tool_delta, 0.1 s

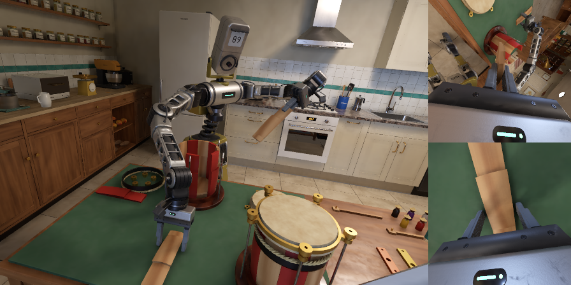R -84 547 532, -5 97 -24, -98 0 20, 69. L 330 197 969, -67 67 -33, -49 -73 -48, 12. Base. Camera 572, 3 36 93, 100 -8 0

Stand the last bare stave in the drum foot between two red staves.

R499500500500500501460 L500500500500500500488 B500500500
